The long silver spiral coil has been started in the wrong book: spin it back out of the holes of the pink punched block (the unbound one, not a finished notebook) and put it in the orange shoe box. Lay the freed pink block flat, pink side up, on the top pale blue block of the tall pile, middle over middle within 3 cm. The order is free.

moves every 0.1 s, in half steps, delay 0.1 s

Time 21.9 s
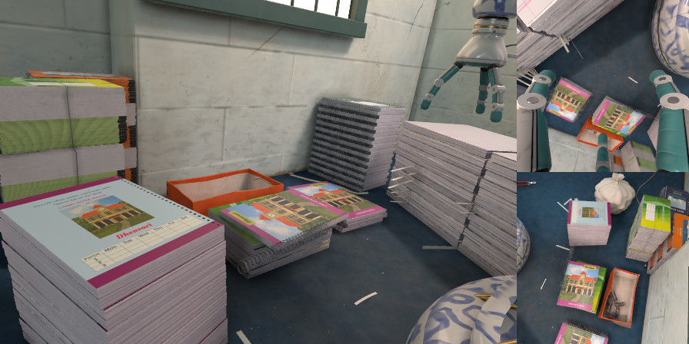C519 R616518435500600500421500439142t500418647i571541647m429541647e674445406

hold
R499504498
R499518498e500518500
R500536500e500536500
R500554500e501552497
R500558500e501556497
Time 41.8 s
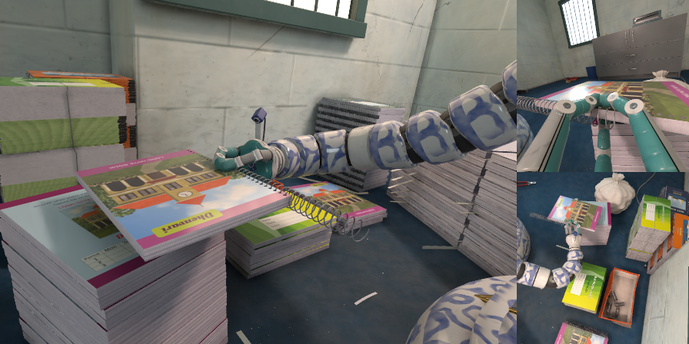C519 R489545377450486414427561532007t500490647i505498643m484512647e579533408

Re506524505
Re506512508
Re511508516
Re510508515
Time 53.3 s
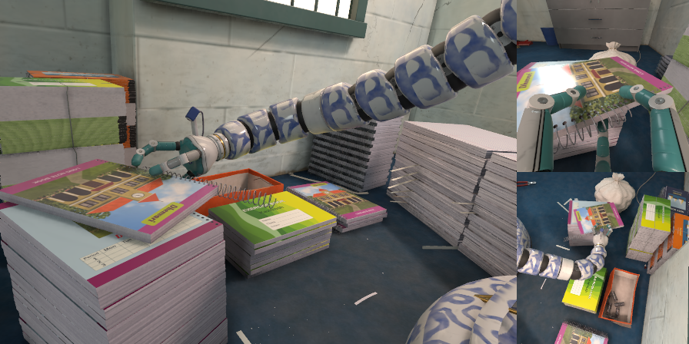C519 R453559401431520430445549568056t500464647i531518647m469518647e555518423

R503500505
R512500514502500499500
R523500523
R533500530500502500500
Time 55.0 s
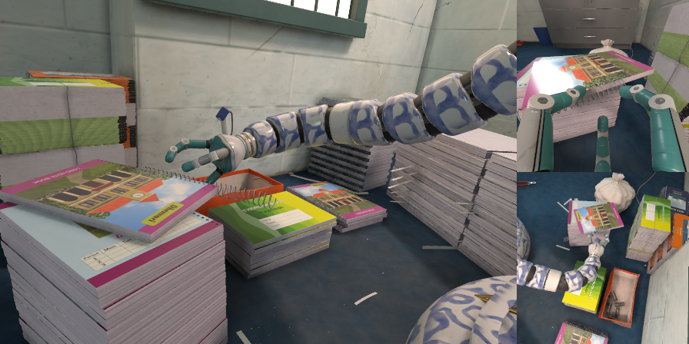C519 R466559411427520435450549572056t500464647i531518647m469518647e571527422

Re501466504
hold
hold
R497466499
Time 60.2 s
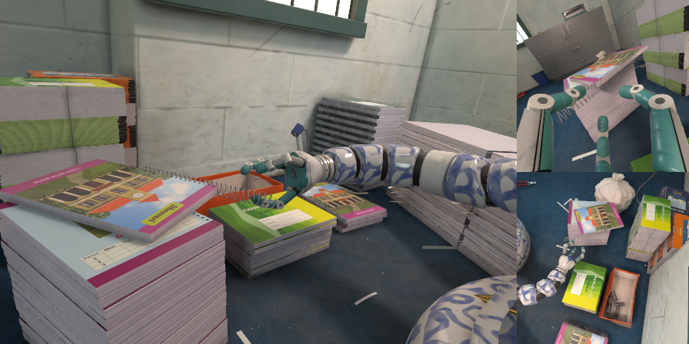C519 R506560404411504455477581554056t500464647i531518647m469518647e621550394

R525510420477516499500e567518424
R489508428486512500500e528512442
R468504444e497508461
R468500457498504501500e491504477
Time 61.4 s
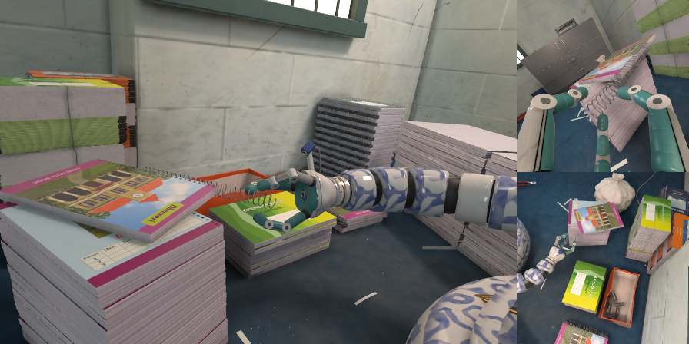C519 R505561389407500463482587547050t500467647i528516647m471517647e628553382

Rt500505500
Rt500504501i497499501m503498501
Rt500504500i496498500m504498500
Rt500503499i497498499m503498499
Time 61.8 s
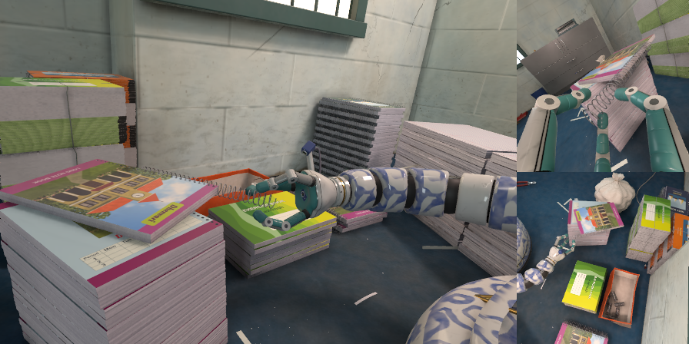C519 R505561389407500463482587547040t500472647i524514647m475514647e628553382

Rt500506498i492495497m508496497
Rt500502499i498499499m502499499
Rt500504499i495497498m505497498
Rt500497501i503502502m497502502
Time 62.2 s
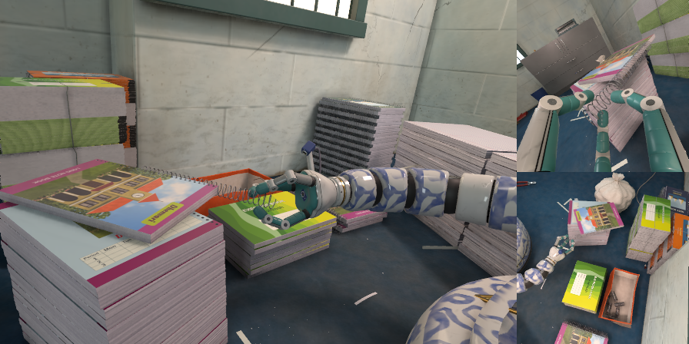C519 R505561389407500463482587547028t500477645i518511645m481511645e628553382

Rt500501500i499499500m501499500
Rt500504499i495497499m505497499
Rt500499501i502501501m498501501
hold
Ri505503502
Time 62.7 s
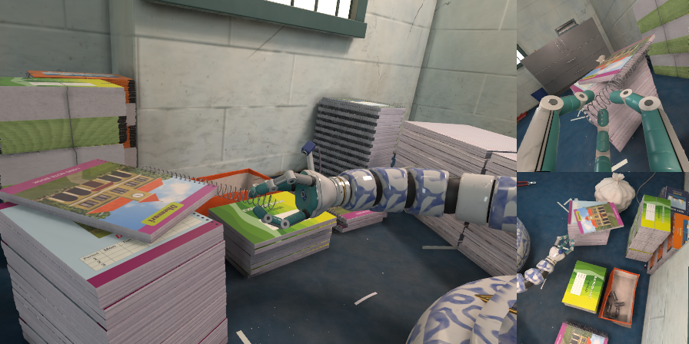C519 R505561389407500463482587547028t500477646i518510645m481511646e628553382

hold
hold
Rt500505500i496497500m504498500
Ri495497500
Rt500505500
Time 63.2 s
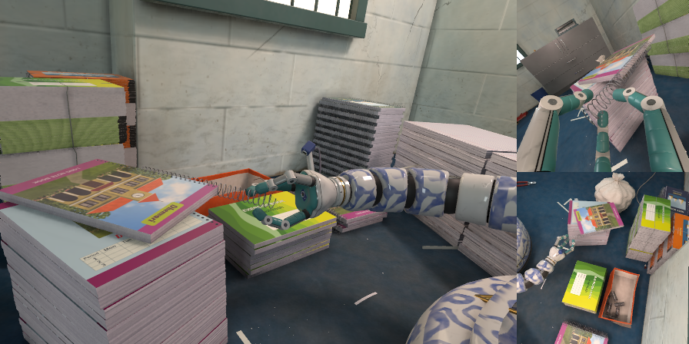C519 R505561389407500463482587547033t500476647i522512647m479512647e628553382

Rt500501500i499500500m504497500
Rt500503499i496498498m503498499
Rt500504498i495497497m504497498
Rm503498498
Ri497498499
Ri499499500m502497498
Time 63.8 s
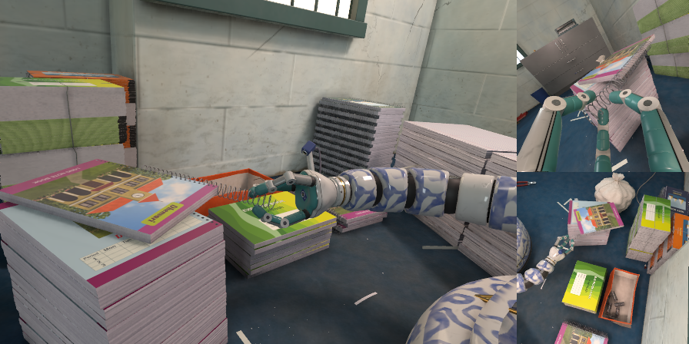C519 R505561389407500463482587547024t500479647i516510645m483511647e628553382

hold
R499500503
R495500513500502500500
R491498526500504500500
R489498537500506500500
R487498541
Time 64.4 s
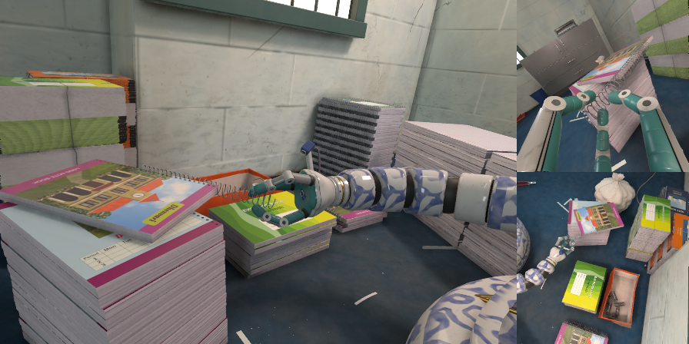C519 R504561391407500464482587547024t500479647i516509645m482510646e627553382

R485498542500506500500i498499500m503497499
R484498543502506499500
R482498541502506499500
R482500541502506499500
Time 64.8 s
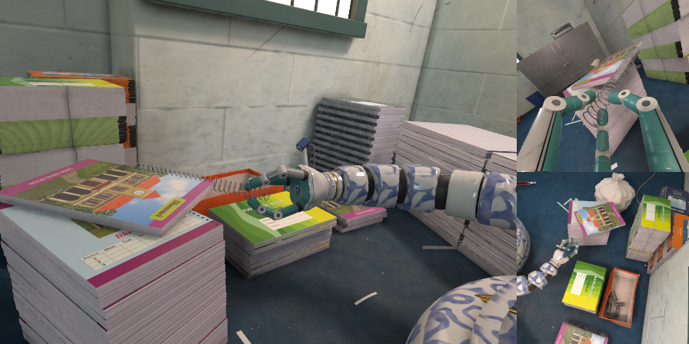C519 R502561398406500467483587547023t500480646i515508645m482510646e624552386

R481500540500508500500
R481500540500508500500
R480498538500508500500
R479498536500506500500
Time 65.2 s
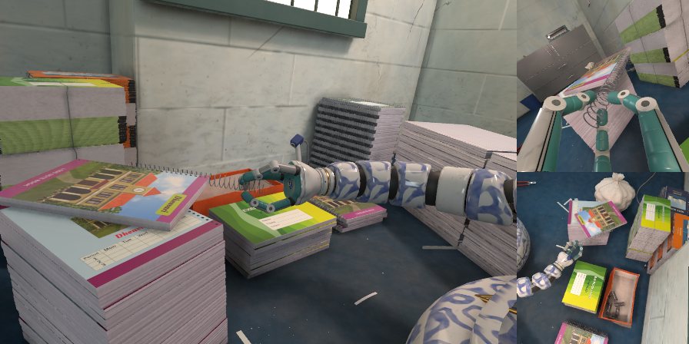C519 R499561405404500471485587548023t500480646i515508646m482509646e621552389

R477498538500506500500
R475498537500506500500
R475498537502508499500
R473498535502508499500e480492521
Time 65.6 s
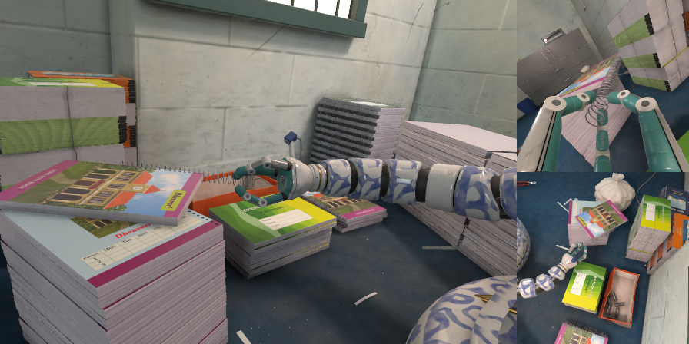C519 R495561411404499474486587548022t500480646i515508646m482509646e617551392

R475498534502508499500
R472498534
R471498532500506500500
R471498532500506500500m503499499
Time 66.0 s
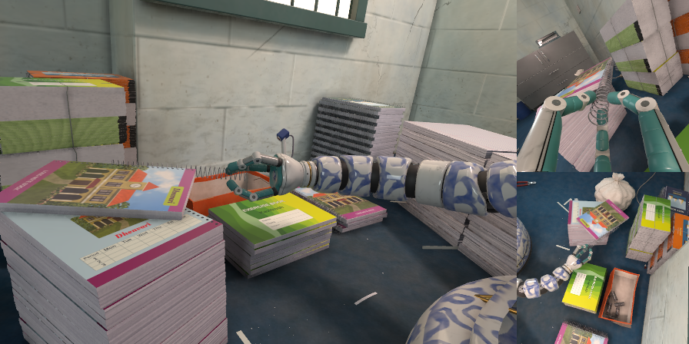C519 R491561418403500477488586549022t500480646i514508645m482509646e613550395

R470498531500508500500
R475498527501506497500
hold
R493500507
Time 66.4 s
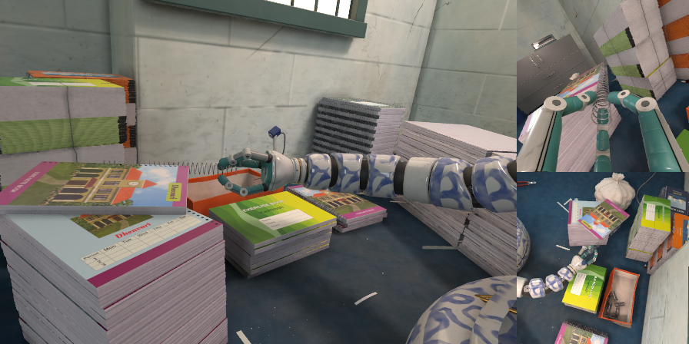C519 R486561423402499481490587549022t500481646i515508646m483510646e608549398

hold
hold
hold
Rt500504499i496497497m505498498
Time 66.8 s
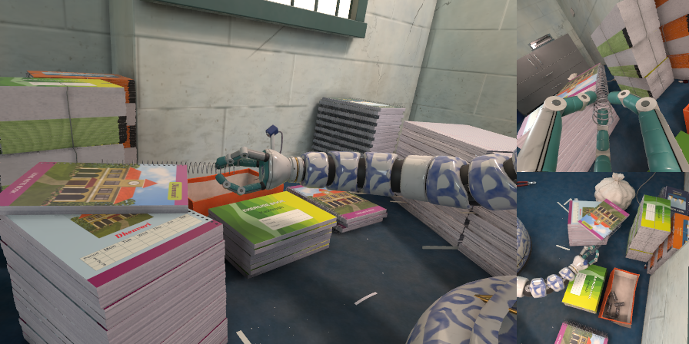C519 R485561424402500481491587549022t500481646i515509646m483510646e607549398

Rt500506498i492495496m508496497
R502498499511500502500m509496496
R502498499547500509500i493496496m508496496
R502498499583502515500i494496497m507496497
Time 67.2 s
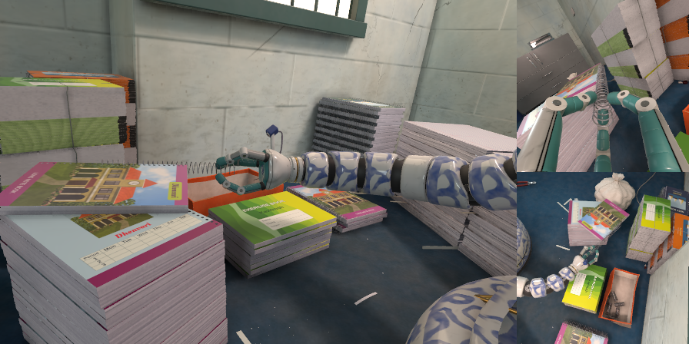C519 R485561424402500481490585552020t500481646i514508645m484510646e607549398

R502500499610502521500t500505498m506496497
R502500499618500523500t500506497i493496496m507495496
R501500502620500522500t500507497i492495495m509495496e498502497
R501500502621500520500
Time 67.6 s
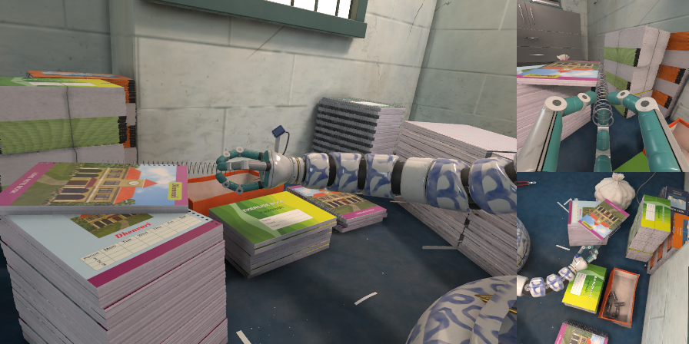C519 R485561424402499482482530594020t500481646i514508645m484510646e606550396

R501498502621500520500t500509497i490494495m511494495
R503498501621500520500t500510496i489494494m512493494
R503500501620500522500m511493494
R503500501620500522500t500508496i491494495m510494495
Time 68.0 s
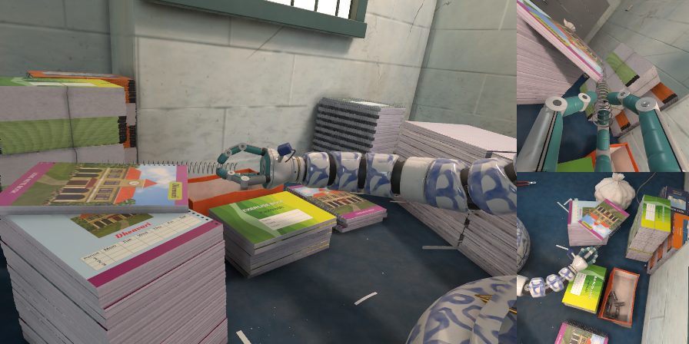C519 R486561424402500481482468593019t500482646i514508644m484510646e606550395

R501500502620500522500e499500496
R501500502621500520500t500507497i492494496m509495496
R502498499620500522500
R502498499621500523500t500508497i490494495m510494495
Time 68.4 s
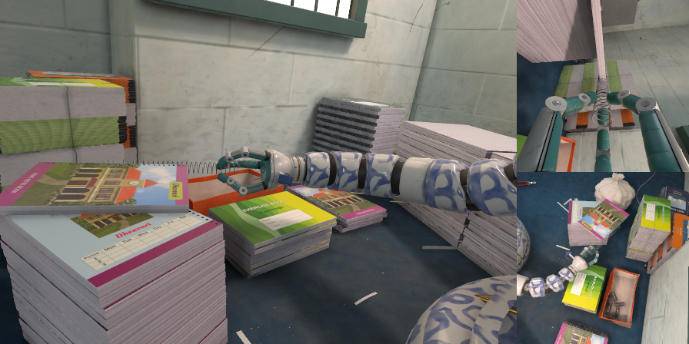C519 R486561424402500481490414549019t500482645i514508645m484510646e605550395

R502498499621500523500
R502498499621500523500e501500497
R502498499621500520500t500507497i491495495
R502498499621502520500
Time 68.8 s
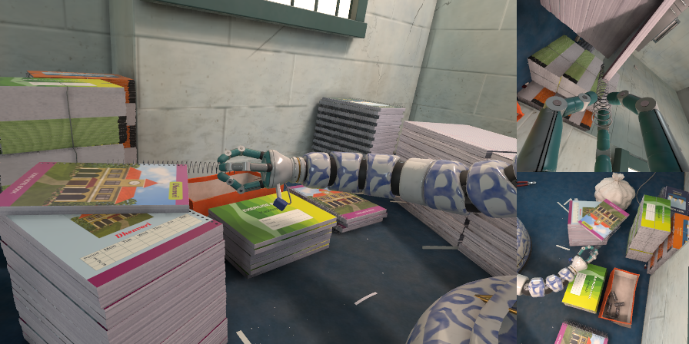C519 R486561424402500481504402481019t500482646i514508645m484510646e604550393

R502498499620502522500t500506498i492495496m508494496
R502498499621500523500
R502498499609500520500
R500498500575500514500i493495496m508495496
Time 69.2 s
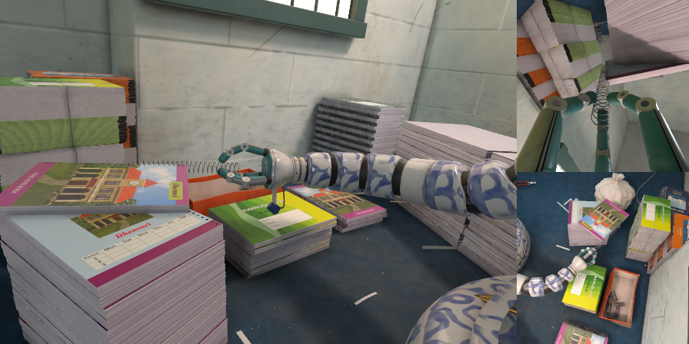C519 R487561424402500482514439422019t500481646i513508645m484509646e604551392

Rt500506497i494496496m508496496
Rt500505498i495497497m507496497
Rt500503499i497498499m504498498
Rt500503499i496497498m505497498
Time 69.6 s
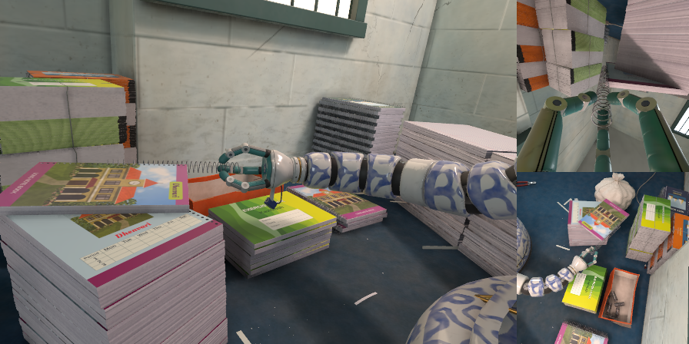C519 R487561424402500482516459410020t500481646i514508644m484510646e604551392

hold
R500498500500498500500t500502499i498499499m502498499
R500498500500496500500t500500499i500501500m499500500
R500498500472496495500t500498500i502502500m498501500e503498518
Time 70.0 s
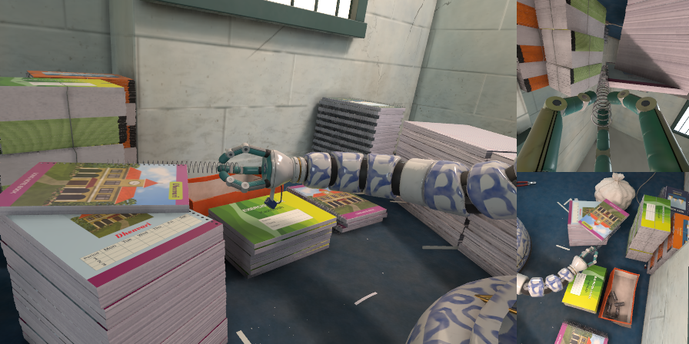C519 R487561425402500482517459410021t500481646i515508645m484510646e604551392

R499500498433496488500t500496500i504502500m496502500
R499500498399498480500t500493501i507504501m494503500
R499500498384500476500i507504501
R499498498381500476500
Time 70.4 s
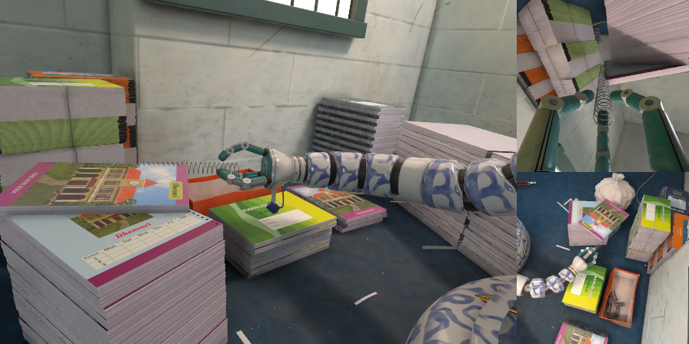C519 R486561424402500480514427433032t500475646i519511645m479512646e604550394

R499498498381500476500t500498500i503502501
R497498499379500477500e504498509
R497498499378500475500
R499498498378500475500
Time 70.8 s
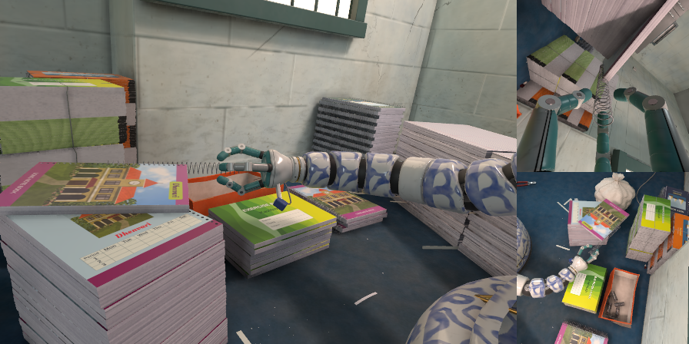C519 R486561424402500480501400497038t500473647i523514646m477514646e604550394

R499498498379500477500
R499498498379500477500
R499498498379500477500
R499498498379498477500
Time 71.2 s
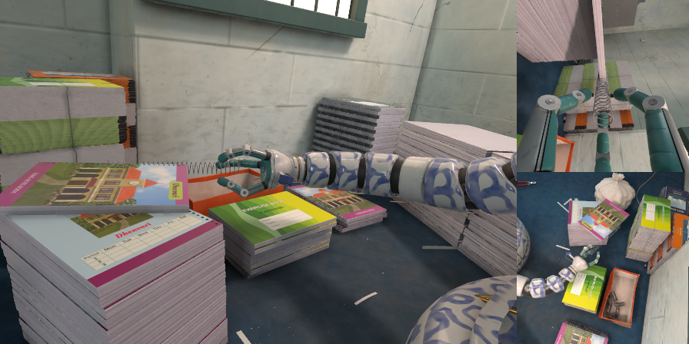C519 R486561424402500480487423563038t500472647i523514647m477514646e605550395

R499498498379498477500e505500511
R497500499381500476500
R497498499380500474500
R497498499380500474500
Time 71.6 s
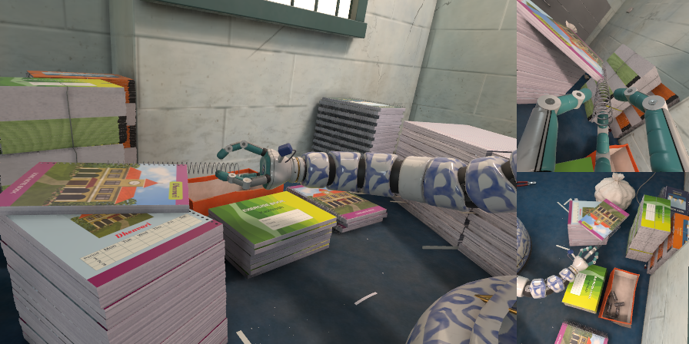C519 R486561424402500480480485597039t500472647i523514647m477514646e605550397

R498498501378500475500
R499500498379500477500e506498508
R499498498379500477500
R499498498381500476500
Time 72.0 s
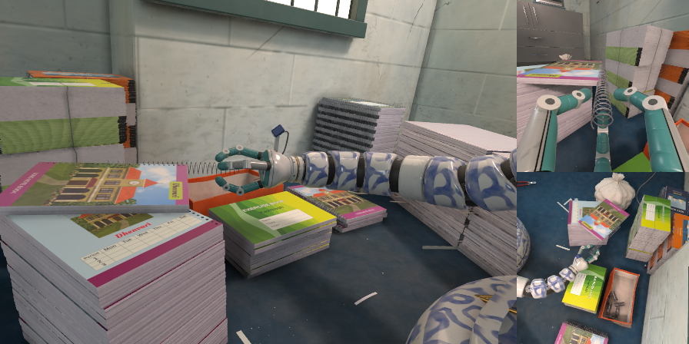C519 R485561424402500479483554582039t500472647i523514647m477514646e606549398

R497496499380500474500
R497498499380500474500
R499498498378500475500
R499498498379502477500e507496510
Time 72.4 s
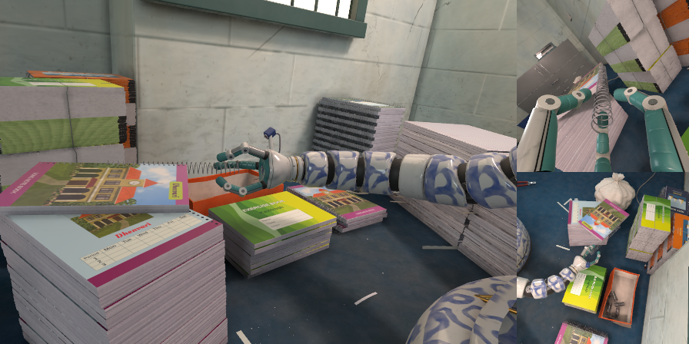C519 R485561424402500479497598518039t500472647i523514647m477514646e607549400

R499498498379500477500
R499498498378500475500
R500498500375500475500
R499498498374500473500
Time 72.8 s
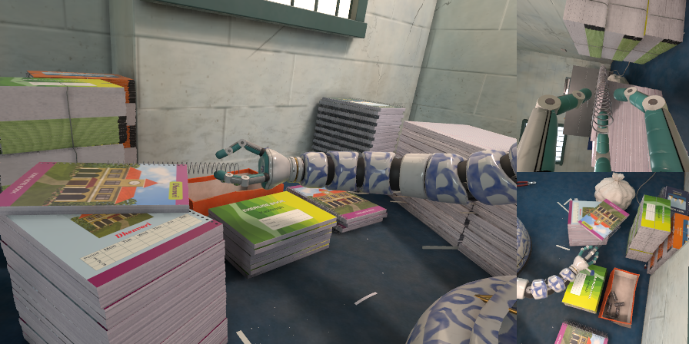C519 R485561424402500479509590456039t500472647i523514647m477514646e607548401

R500498500374500473500
R499498498374500473500
R499498498375500475500
R500500500407500482500
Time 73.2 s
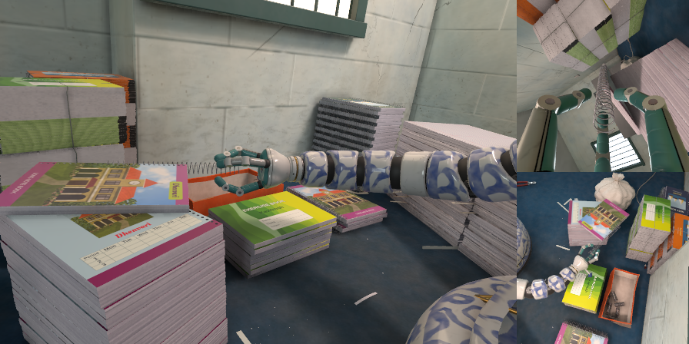C519 R485561424402500479519534408039t500472647i523514647m477514646e608547403

R500498500449500489500
hold
R502498499496500498500
R502500499
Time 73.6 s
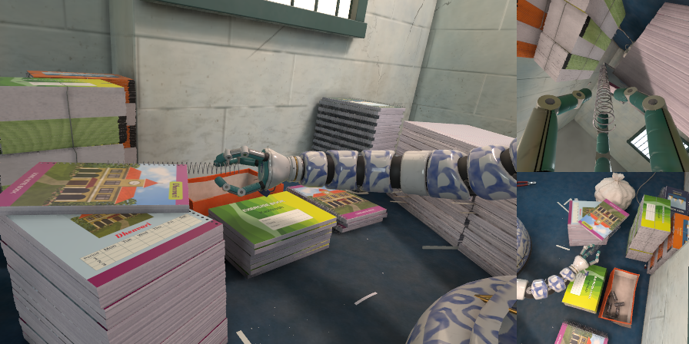C519 R485561424402500479521503402039t500472647i523514647m477514646e609546404

hold
Rt500505500i496497500m504498500
hold
Rt500505500i496497500m504498500
Rt500505500i495498500m504498500
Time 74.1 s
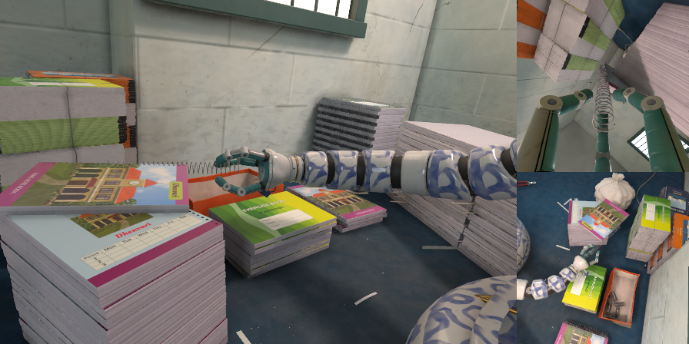C519 R485561424402500479521502402033t500476647i521512647m479512646e609546404

Rt500504500i496498500m504498500
Rt500503499i496498499m503498499
Rt500501500i498499500m502499500
Rt500503499i496498498m503498498
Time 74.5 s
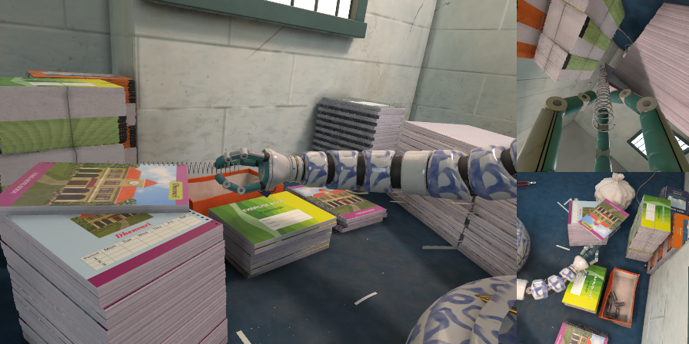C519 R485561424402500479521502402023t500481646i517510647m483510646e609546404

Rt500507498i491495496m508495497
Rt500510496i487492493m512493494
Ri489493494
Rt500506497i491495495m509495496
Rt500505498i492496496m507495496
